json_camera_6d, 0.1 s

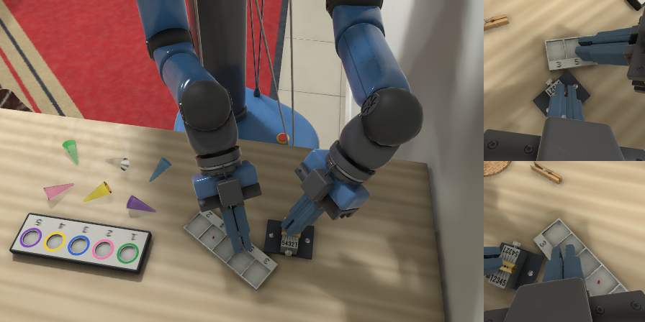R -2 129 643, 23 95 22, -95 27 -14, 6. L 82 100 632, -50 70 51, -50 -71 50, 2. Camera 635, 0 -57 -82
{"right": {"position": [-0.002, 0.129, 0.643], "rotation": [0.193, 0.175, -0.965, -0.954, 0.266, -0.142], "gripper": 0.006}, "left": {"position": [0.082, 0.100, 0.632], "rotation": [-0.708, 0.008, -0.706, -0.501, -0.709, 0.495], "gripper": 0.002}}

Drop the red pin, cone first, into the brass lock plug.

{"right": {"position": [-0.006, 0.126, 0.642], "rotation": [0.150, 0.185, -0.971, -0.970, 0.217, -0.109], "gripper": 0.008}, "left": {"position": [0.082, 0.101, 0.632], "rotation": [-0.708, 0.008, -0.706, -0.502, -0.709, 0.495], "gripper": 0.005}}
